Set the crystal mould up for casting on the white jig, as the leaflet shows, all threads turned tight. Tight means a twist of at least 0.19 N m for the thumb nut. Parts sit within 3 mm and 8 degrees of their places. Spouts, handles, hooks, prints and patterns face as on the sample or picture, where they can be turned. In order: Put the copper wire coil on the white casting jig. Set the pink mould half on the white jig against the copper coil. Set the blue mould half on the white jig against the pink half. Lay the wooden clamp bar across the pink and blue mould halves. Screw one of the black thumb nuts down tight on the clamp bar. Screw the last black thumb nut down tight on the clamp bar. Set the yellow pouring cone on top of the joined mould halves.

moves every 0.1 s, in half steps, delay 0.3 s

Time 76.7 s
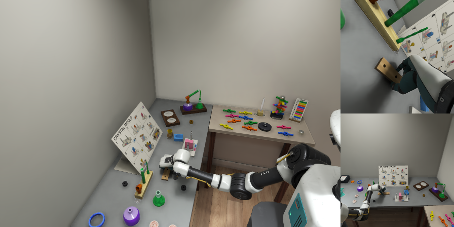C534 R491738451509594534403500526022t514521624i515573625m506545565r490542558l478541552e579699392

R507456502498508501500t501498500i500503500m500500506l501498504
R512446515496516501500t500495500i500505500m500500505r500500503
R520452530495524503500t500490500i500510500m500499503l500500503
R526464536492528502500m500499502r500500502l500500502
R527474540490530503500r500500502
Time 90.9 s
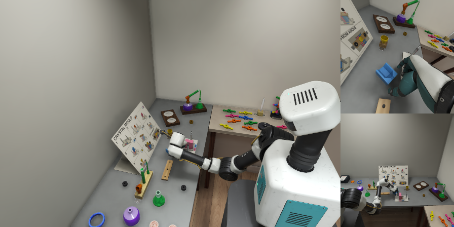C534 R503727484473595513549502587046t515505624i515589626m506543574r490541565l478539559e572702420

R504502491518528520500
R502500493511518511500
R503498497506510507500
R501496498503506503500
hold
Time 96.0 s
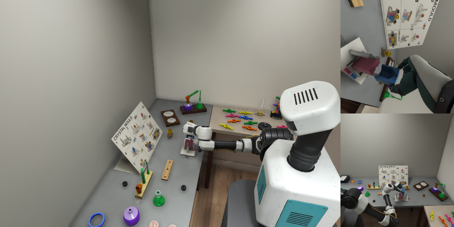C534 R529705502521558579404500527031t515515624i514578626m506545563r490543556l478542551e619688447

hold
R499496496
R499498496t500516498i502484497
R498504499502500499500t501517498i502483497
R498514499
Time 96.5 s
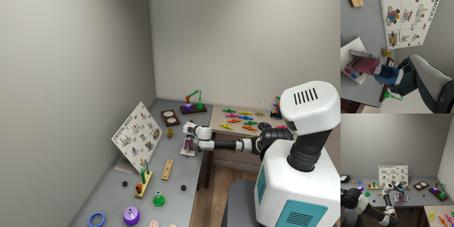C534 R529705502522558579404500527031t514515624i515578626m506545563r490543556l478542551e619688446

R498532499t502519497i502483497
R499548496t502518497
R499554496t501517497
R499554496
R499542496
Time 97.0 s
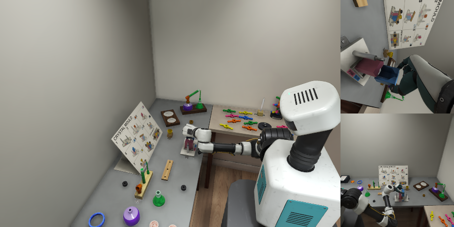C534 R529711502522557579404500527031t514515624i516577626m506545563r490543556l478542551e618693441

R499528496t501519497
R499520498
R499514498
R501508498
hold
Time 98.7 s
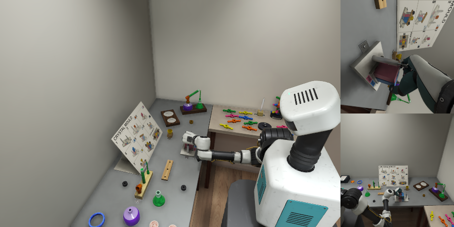C534 R529723502522557579404500527036t515512624i515581626m506545563r490543556l478542551e616698435

R443450466499504502500t500505500i500496500
R418476472497506503500i500496500
R407494477497506503500t500506500i500495500r500500501
R414502482499506502500t500501500i500499500m500500501
R436502486499504502500t501508499i501491499m500500499r500500499l500500499
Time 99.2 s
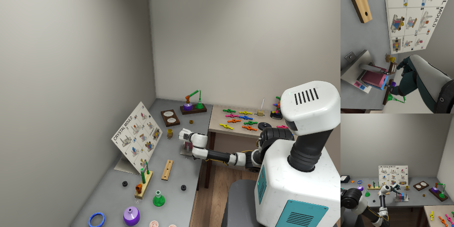C534 R518712495523559577404499529036t515512624i515582626m506544574r490540566l479539559e601704427

R460500490t500498500i500502500m500500501r500499500l500500501
R480498495l500500501
R493496496m500500501
R499496498500500500500
Rr500501500
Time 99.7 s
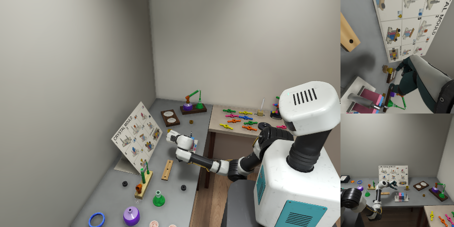C534 R503713492525560576405499532032t515514624i515580626m506544574r490540566l478539560e583706419

hold
hold
B498503500
B493510500
B486521500
B479531500
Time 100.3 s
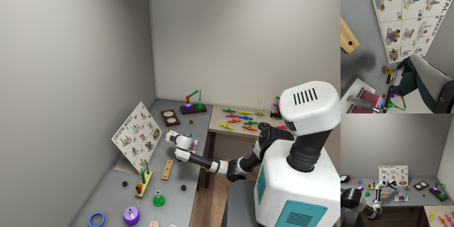C534 R503713491525560576405499532035t515512624i515581626m506544575r490540566l478539560e583706418

B474538500
B471540501
B472539501
B475536500
B481528500
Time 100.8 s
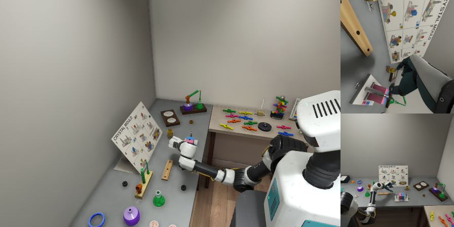C534 R510712471525560576405499532035t515512624i515581626m506544575r490540566l478539560e589706399

B488518500
B495508500
hold
hold
hold
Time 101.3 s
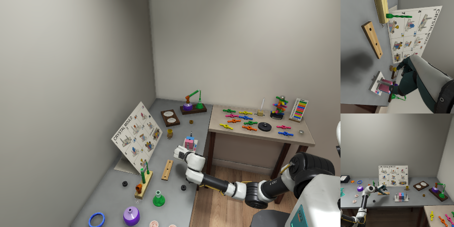C534 R515712457525560576405499532035t515512624i515581626m506544575r490540566l478539560e595705385

hold
hold
hold
hold
hold
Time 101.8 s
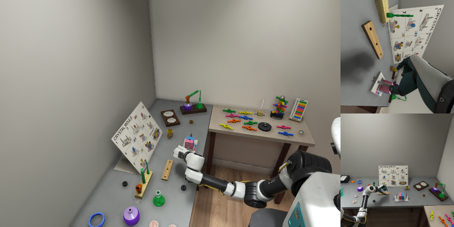C534 R514713458525560576405499532035t515512624i515581626m506544575r490540566l478539560e594706385

R490504494
R480510487498498501500
R461522479498496501500
R445534473496494501500
R436540470496494501500
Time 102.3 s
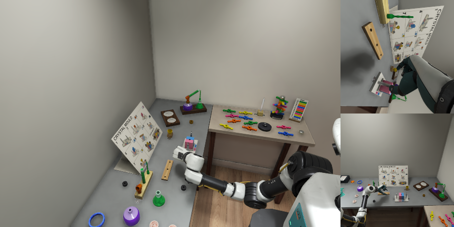C534 R513714457525561576405499532035t515512624i515581626m506544575r490540566l478539560e593706383

R434542468496492501500
R438540469496492501500
R445536471496494501500
R459526478498496501500
R473516484498496501500
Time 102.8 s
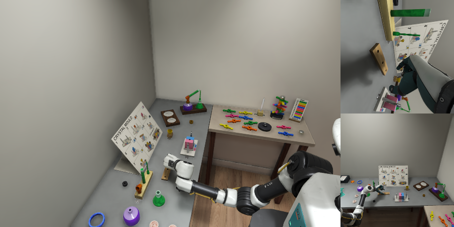C534 R498724450521563575404500527035t515512624i515581626m506544575r490540566l478539560e583705377

R487506491
R495500497
R499498498
hold
hold
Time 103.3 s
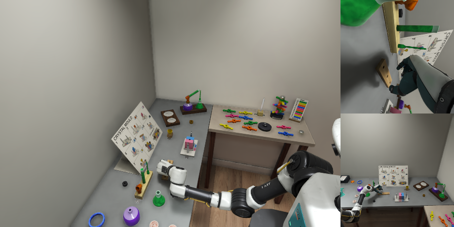C534 R490730446519564574403500524035t515512624i515581626m506544575r490540566l478539560e576702374

R503504503t500502500i500498500
R503514510t501507499i501493499m500500498r500500499l501500498
R504526515t500502500i500498500m500500499r500499500l501500500
R506532515t500507499i500493499m500500498r500500498l500500499
R506530513t500504500i500496500m500500501r500500501l500500501
R505522509i500495500
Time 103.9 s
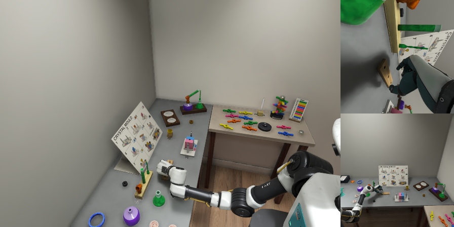C534 R490733448518564574403500524029t515516624i516577625m506544574r490540566l479539559e576702375

R503510503t500503501i500497501r500500501
Rt500503500i500496500
Rt500504500
R501494498t500502499
R502482499t501507499i501492499m500500498r500500498l500500498
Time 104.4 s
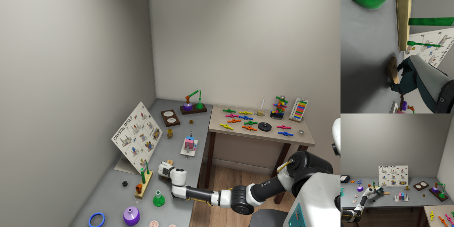C534 R491739451518564574403500524022t515521624i515572626m506544574r490540566l479539560e577702377

R505464503t501510498i501489498m500500497r500500497
R517440518t500506499i500494499m500500497r500500497l501500497
R533424537m500500497r500500497
R546424556500502500500m500500497r500500497l501500498
R556432570t501506499m500500497r500500497l500500498
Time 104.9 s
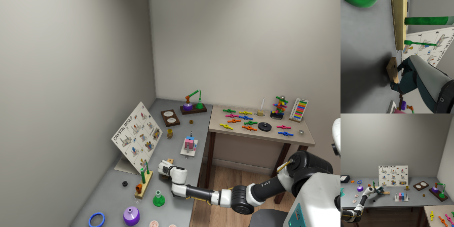C534 R492733452518564574403500524020t515522624i515570626m506544571r490540564l479539558e578702378

R562442577
R564448578m500500497r500501498l500500498
R564450578500502500500
R564452578
R567454579502504499500t500506499i501494499r499501499l500501499
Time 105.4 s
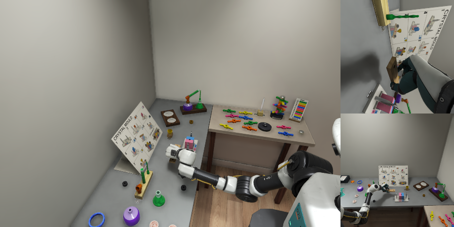C534 R504718468519565574403500525020t515522624i515570625m507544568r490540560l479539555e586701390

R567458581
R562470577
R555486568
R540506547
R521516523
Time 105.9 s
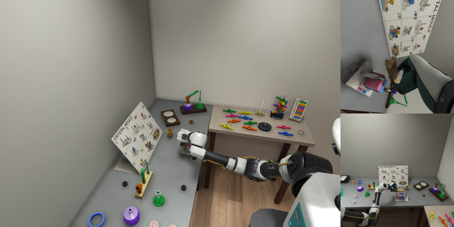C534 R522707492520564574404500526020t515522624i515570626m507544566r490541559l478540553e604690413

R508516506
hold
R501500498
hold
hold
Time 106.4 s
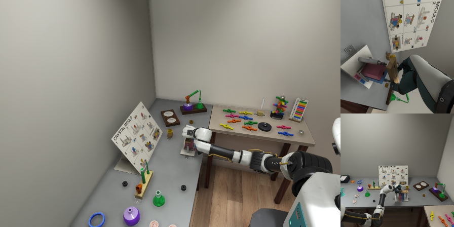C534 R528711499520564574404500527020t515522624i515570626m507544566r490541559l478540553e609687417

hold
R499504496
R497512497501498502500
R497522497
R499526498
R501524498
R501516498
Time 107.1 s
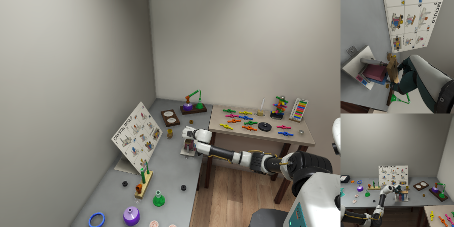C534 R527714499519564574403499526020t515522624i515570626m507544566r490541559l478540553e608689415

R501512498
R499510498t499506499r500501499
hold
hold
R501498498
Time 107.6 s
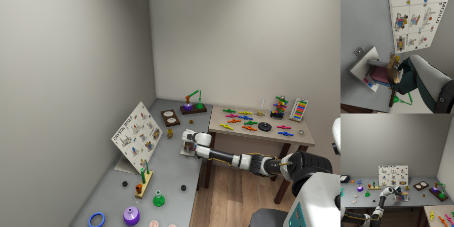C534 R527719499519564574403499526020t515522624i515570626m507544566r490542558l478540553e607690413

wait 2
R501496498t500503500i500497500
Rt501500500i501500500
Rt500498500i500502500
R499494496t500496500i500504500
R498482492t500496500i500504500
R495470481t500498500i500504500m500500502r500499502l500500501
R492458456494498500500t501499500m500500505r500499504l500499504
R487458429484496502500m500500506r500499504
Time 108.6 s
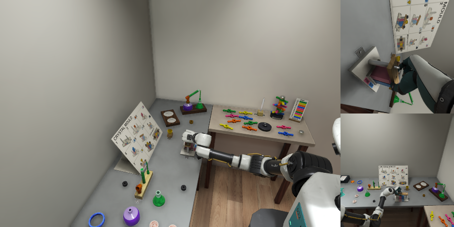C534 R527719498519564574403499526025t514519624i515574626m507544566r490542558l478540553e608690414

R486474409474492503500m500500505r500499505l501499504
R485498398468490502500m500500503r500499503
R484514394464490504500m500500502r500500502
R482520393462490504500r500500502l500500501
R484522393462490504500l500500501
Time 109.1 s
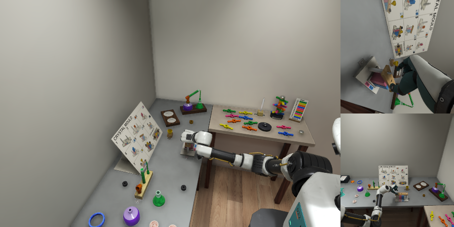C534 R524712483515573566402501522028t515517624i515577626m507544572r490540564l478539558e612690414

R484522394464490504500
R482522395464490505500
R482524393462488506500
R482524395462488504500
R482522395462488504500
